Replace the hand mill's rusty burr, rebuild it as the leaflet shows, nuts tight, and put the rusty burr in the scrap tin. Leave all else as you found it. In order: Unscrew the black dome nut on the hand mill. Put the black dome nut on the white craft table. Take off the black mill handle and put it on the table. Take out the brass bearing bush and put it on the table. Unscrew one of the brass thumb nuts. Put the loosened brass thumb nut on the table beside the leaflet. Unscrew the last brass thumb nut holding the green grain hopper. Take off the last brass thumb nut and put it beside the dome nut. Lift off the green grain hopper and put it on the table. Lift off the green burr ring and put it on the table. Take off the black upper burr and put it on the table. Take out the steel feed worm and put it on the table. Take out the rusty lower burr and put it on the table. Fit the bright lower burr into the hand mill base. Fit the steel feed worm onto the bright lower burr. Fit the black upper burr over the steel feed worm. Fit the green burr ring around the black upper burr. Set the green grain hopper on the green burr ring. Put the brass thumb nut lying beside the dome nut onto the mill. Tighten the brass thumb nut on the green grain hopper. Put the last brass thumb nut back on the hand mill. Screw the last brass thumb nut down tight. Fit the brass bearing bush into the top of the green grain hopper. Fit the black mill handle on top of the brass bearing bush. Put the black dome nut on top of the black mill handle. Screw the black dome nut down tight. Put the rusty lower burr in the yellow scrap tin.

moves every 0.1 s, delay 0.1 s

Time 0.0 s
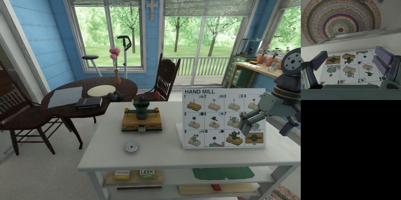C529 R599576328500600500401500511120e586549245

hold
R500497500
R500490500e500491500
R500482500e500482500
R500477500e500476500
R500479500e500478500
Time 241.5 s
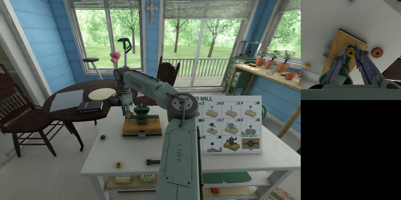C529 R465606396500600500461500592023e525553329

R499499500500537500500
R500499500500516500500
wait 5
R499498500
hold
hold
R500498500500500500510
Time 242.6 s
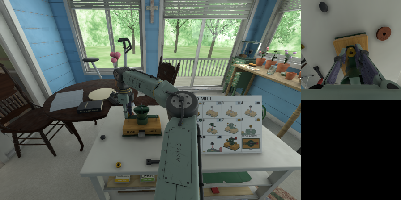C529 R465605396500600500515500599023e525551328

hold
hold
hold
hold
hold
R500500500500487500500
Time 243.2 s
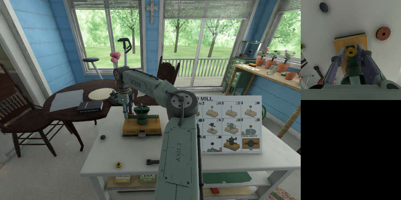C529 R465605396500600500515500599034e525551328

R500500500500464500500e500503501
R500500500500446500500
R500500500500439500500e501506502
R500501500500438500500
R501501501500438500500
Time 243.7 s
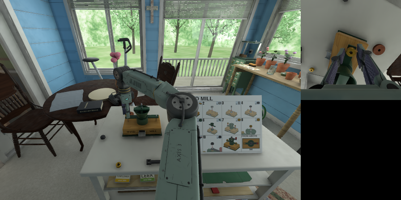C529 R465605396500600500453500588034e525553329

R501500501500438500500e501507502
R500500501501438500500
R499499500501437500500e501505501
R500500500500437499500
R500501500500438499500e499505502
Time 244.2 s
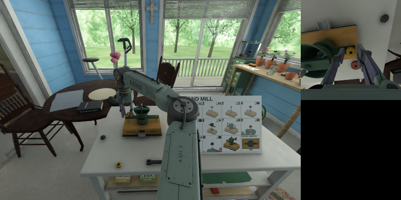C529 R465605396500600500400500499034e526558330

R499501500500438500500
R500500500500438500500e500504501
R500500500500438500500
R500500501500438500500e499503501
R499500500500438500500
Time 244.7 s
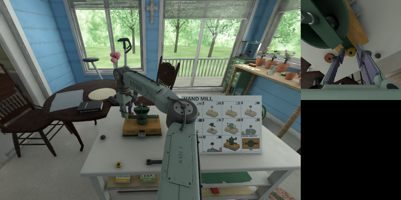C529 R465605396500600500455500411034e525560331

R499500500500438500500e499503501
R499500500500438500500
R500500500500438500500e499503501
R500500500500438500500
R500500500501439500500e502504500
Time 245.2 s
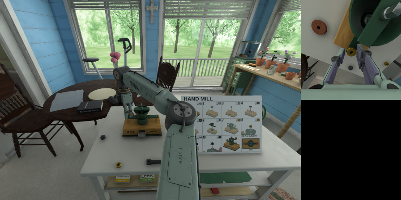C529 R465605396500600500559500420034e525563331

R500500499501438500500
R501500499500438500500e501502500
R500500499500438500500
R499500500500452500500
R500500500500473500500
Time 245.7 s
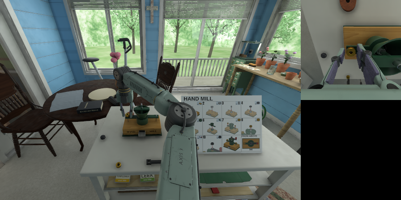C529 R465605396500600500599500514034e525564332

hold
hold
hold
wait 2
R500501500
hold
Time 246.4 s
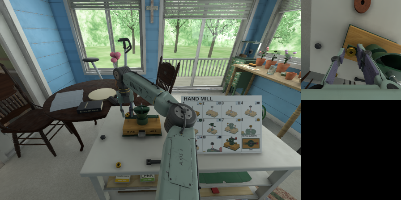C529 R465605396500600500593500537034e525565332

hold
hold
R500500500500500500466
hold
hold
hold
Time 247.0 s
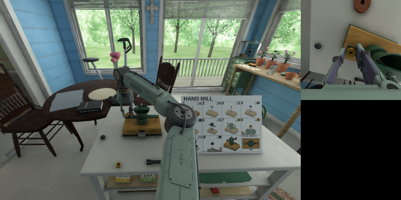C529 R465605396500600500593500537026e525566332

hold
hold
hold
hold
R500500500500504500500e501497499
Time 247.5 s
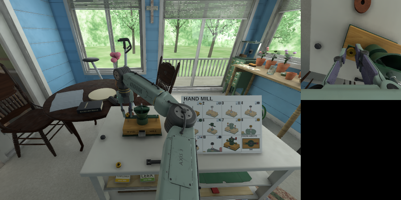C529 R465605396500600500593500537024e525566332

R500500500500524500500e501496499
R500500500500547499500
R500500500500559499500e499496499
R500500500500560500500
R500500500500560500500e500495499
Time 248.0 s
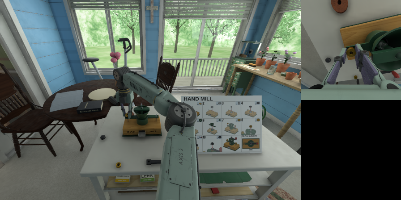C529 R465605396500600500596500472023e525564332

R500500500500561500500
R500500500500563500500e500495499
R500500500500561500500
R500500500500562500500e500494498
R500500500500563500500
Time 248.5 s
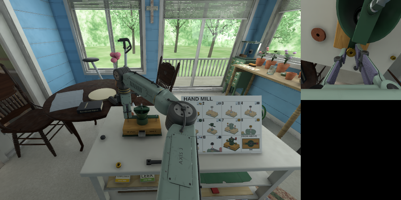C529 R465606396500600500521500402023e525563331

R500500500500562500500e500494498
R500500500500561500500
R500500500500562500500e501494498
R500500500500561500500
R500500500500561500500e501493497
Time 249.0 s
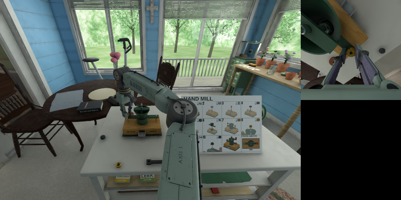C529 R465606396500600500422500437023e525560331

R500500500500561500500
R500500500500562500500e499492498
R500500500500562500500
R499500500501562500500
R499500500501562500500e500492497
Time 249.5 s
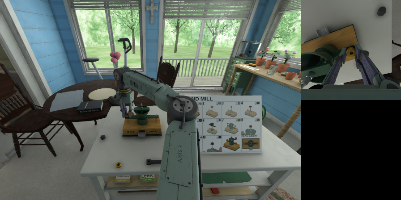C529 R465606396500600500408500539023e525557330

R499500500500562500500
R499500500500562500500e498490497
R499500500500562500500
R500500500500558500500
R500500500500539500500e499494498
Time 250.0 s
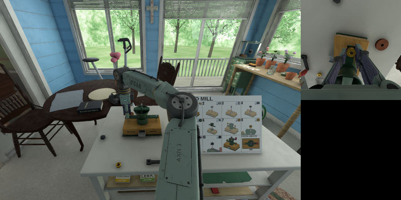C529 R465606396500600500491500600023e525553329

hold
hold
hold
R500500500500500500510
hold
hold
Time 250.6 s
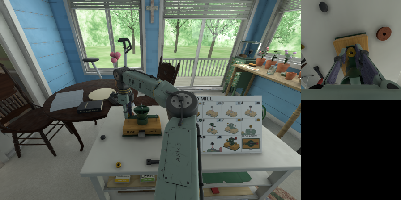C529 R465606395500600500515500599023e525551328

hold
hold
hold
R500500500500487500500
R500500500500464500500
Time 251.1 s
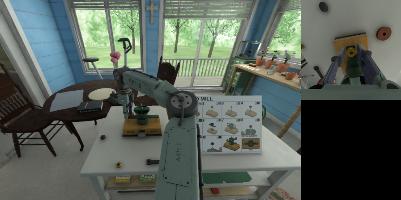C529 R465606396500600500514500599034e525551328

R500500500500446500500e502507502
R500500501500439500500
R500500501500439500500e501506501
R500500500500438500500
R501500500500437500500
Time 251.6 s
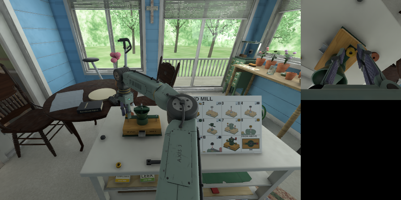C529 R465606396500600500427500568034e525555329

R500500500500438500500e501507502
R500500501500438500500
R500500500500438500500e500504501
R500501500500438500500
R500500501501439500500e500504501
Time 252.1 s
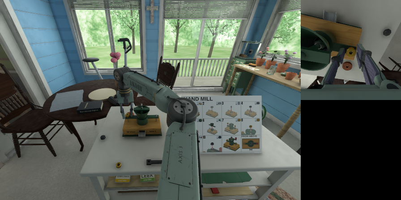C529 R465606396500600500406500466034e526559330

R499500501500438500500
R500500500500439499500e499504501
R499500500500438500500
R500500500500438500500e501503500
R500500500500438500500
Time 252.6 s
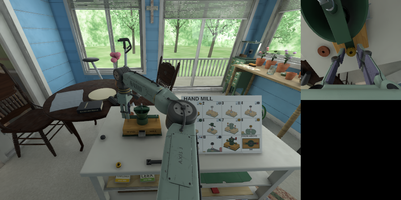C529 R465605396500600500476500403034e525561331

R500500500500438500500e500504501
R499500500500438500500
R499500500500438500500e500502500
R500500500500439500500
R501500499500439500500e501502500
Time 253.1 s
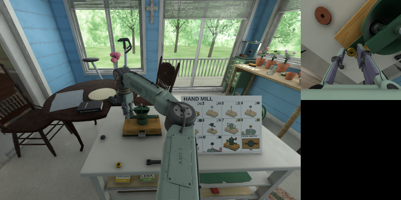C529 R464606396500600500582500442034e525564332

R500500499500439500500
R500500500500438500500e500501500
R499500500500451500500
R500500500500475500500
hold
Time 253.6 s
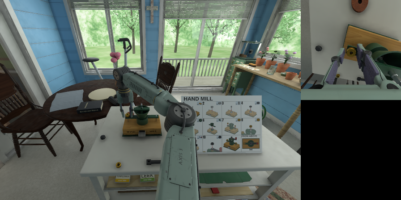C529 R465605396500600500595500530034e525565332

hold
hold
R500500500500500500466
hold
hold
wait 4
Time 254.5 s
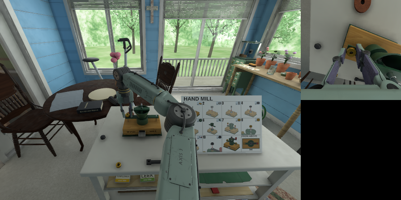C529 R465605396500600500593500537026e525565332

hold
hold
hold
hold
hold
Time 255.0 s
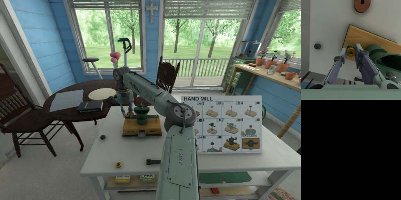C529 R465606396500600500593500536024e525565332

R500500500500512500500
R500500500500534500500
R500500500500552500500e501497499
R500500500501558500500
R500500500501558500500e501495499
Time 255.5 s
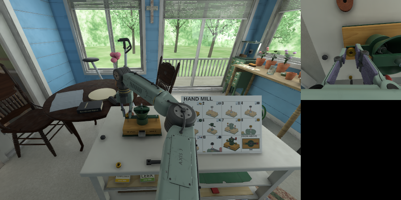C529 R465606396500600500599500486023e525565332

R500500500500558500500
R500500500500559500500e500496499
R500500500500557500500
R500500500500558500500e501496498
R500500500500559500500
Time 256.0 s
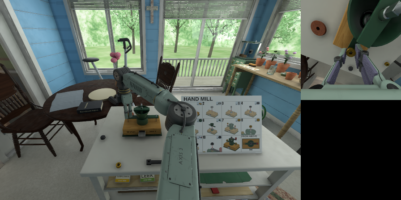C529 R465606396500600500540500408023e525563331

R500500500500559500500e500493498
R500500500500559500500
R500500500501558500500
R500500500501558500500e502495498
R500500500500559500500
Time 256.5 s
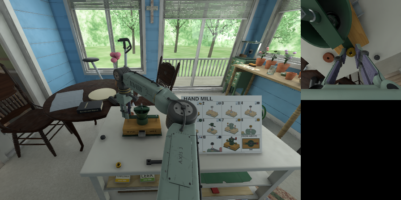C529 R465606396500600500442500419023e525561331

R500500500500559500500e500493498
R500500500500558500500
R500500500500558500500e500493498
R500500500500558500500
R500500500500558500500e499492498
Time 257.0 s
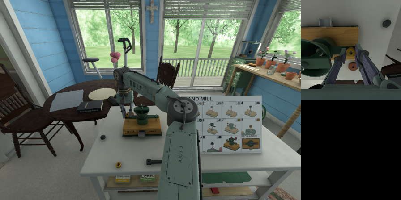C529 R465606396500600500400500509023e526558330

R500500500500558500500
R500500500500558500500
R500500500500545500500e499495499
R500500500500524500500
hold
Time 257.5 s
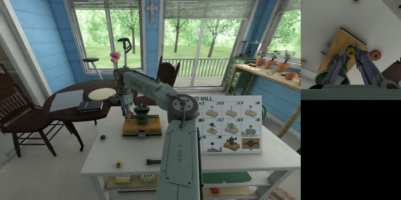C529 R465606396500600500446500584023e525555329

hold
hold
R500500500500500500514
hold
hold
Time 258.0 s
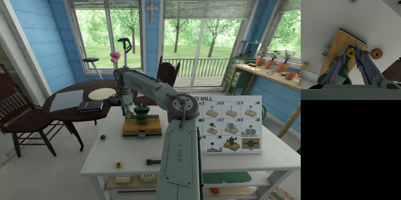C529 R465606396500600500448500585027e525555329

hold
hold
hold
R500494500
R500483500
R502477494500495500500
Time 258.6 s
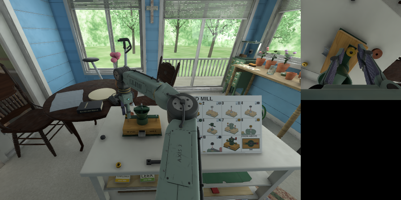C529 R465604395500600500448500585038e525554329

R505479485500486500500e511487492
R513488472500473500500e528490487
R521496458500462500500e544495481
R529503450500455500500e553502477
R535509449500452500500e554509475
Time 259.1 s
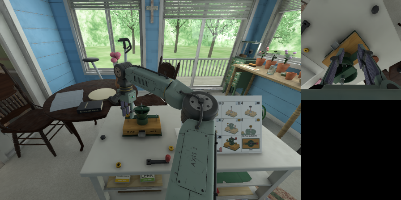C529 R471598382500600501417499556038e535550324

R540513453499451499500e553514472
R546517458498450499500e551522471
R551519465498450500500e549525468
R555521472499450500500e547529465
R556522480499451500500e540529465
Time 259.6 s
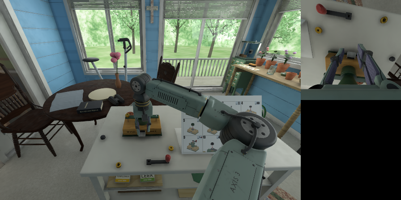C529 R494605361500600501404500473037e563558309

R558524487499450499500e535520462
R557526493499452499500e529515463
R554527498499454499500e523519469
R544526501499461499500e517522477
R529523502500471499500e510518486
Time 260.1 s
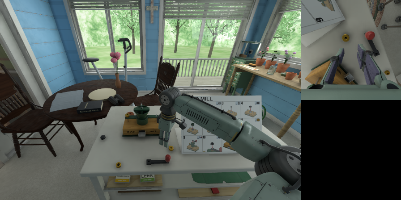C529 R522618356500600500456500410038e580569290

R515515501500482500500e504510494
R505508500500492500500
hold
hold
hold
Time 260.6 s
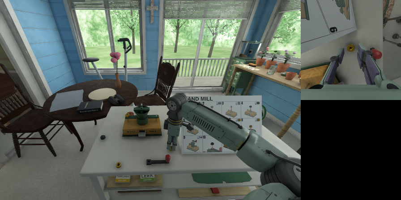C529 R527623357500600500477500403038e583575286

hold
R500510501
R501519501
R500521501
R501516500
R500508500
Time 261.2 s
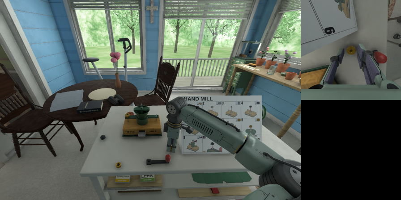C529 R528629357500600500477500403038e583578286

R500503500
hold
hold
R500500500500500500462
hold
hold
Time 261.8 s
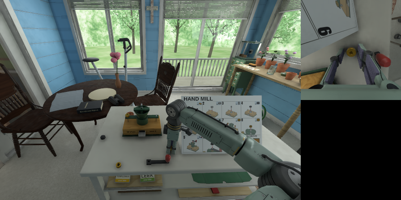C529 R528631357500600500477500403037e583579286

hold
hold
hold
hold
hold
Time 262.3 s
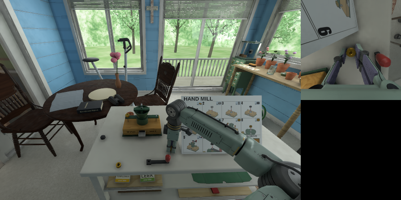C529 R528631357500600500477500403024e583579286

R500498500
R500487500
R500474501500499500500e497484503
R497460506500495500500e495477506
R495450511500489500500e490471512
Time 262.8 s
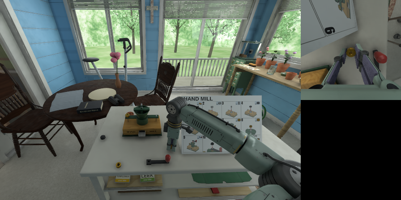C529 R528628357500600500477500403023e583577286

R491447519500482500500e484461517
R488450526500475499500e478462523
R484454534500466500500e473472531
R481461538500459500500e469477533
R480468542500452500500e465479534
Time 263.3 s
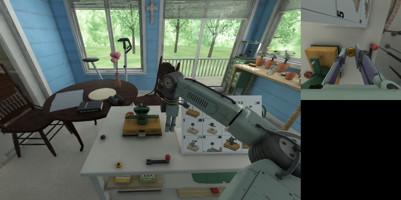C529 R524603366500600500506500400023e574560296

R479475543501448500500e463488535
R480485543501445500500e463498534
R481494542501444500500e464503531
R484505536501445499500e469506526
R487513529501449500500e477511520
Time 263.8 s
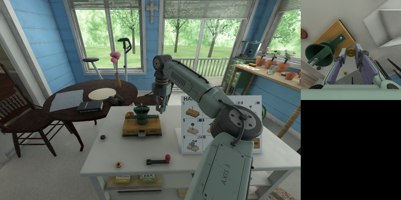C529 R512590389499600499587500450023e555555314

R493518518501460500500e489512511
R497517509501471500500
R500511502501485500500
R500504500501494500500
hold
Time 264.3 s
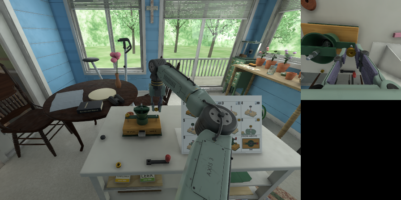C529 R508596397500600499599500511023e548560320

hold
hold
R501507500500499500500
R501513500500498500500
R501517501
R501516501
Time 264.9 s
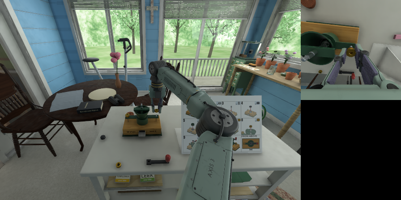C529 R509599397500600500599500513023e550561320

R500513500
R500509499
R500505500
hold
hold
